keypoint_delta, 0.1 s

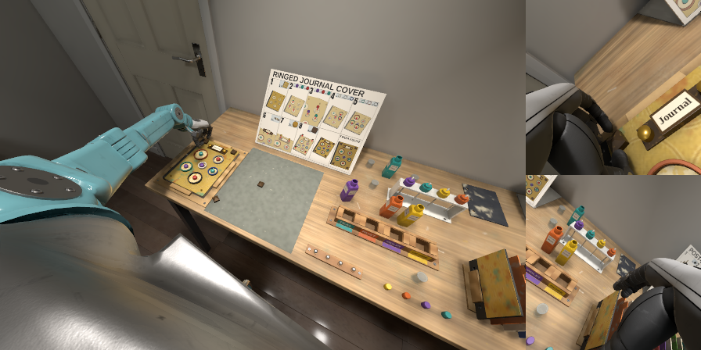R 446 369 40, 0 100 0, 56 0 83, 96, tips 15 -12 123, 21 106 124, 4 106 125. L -251 577 653, 0 100 0, -40 0 -92, 16, tips 17 -25 106, 17 -69 108, 6 -43 74. Base. Head 34 51. Camera 599, 0 78 63, 100 0 0

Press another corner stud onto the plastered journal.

R500500500500501500500500500 L499500501502500504498500496t500500500i500500500m500500500
